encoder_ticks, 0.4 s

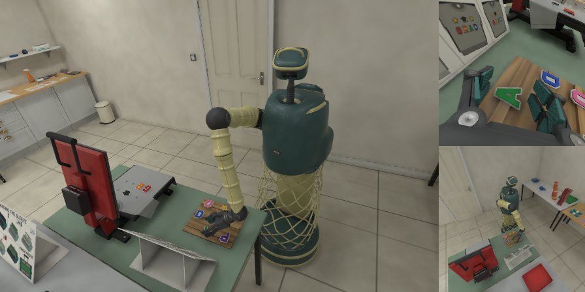R joints 120 -8 21 108 -93 -67 -16, 717 -146 62, 38 -71 -59, -88 -47 0, 78. Torso joints 630. Base. Camera 1268 528 1149, -61 -57 -55, -62 78 -11
3414,1954,2291,3278,985,1290,1863,78,630,0,0,2048

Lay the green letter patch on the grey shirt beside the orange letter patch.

3397,1950,2285,3271,978,1293,1874,78,629,0,0,2048
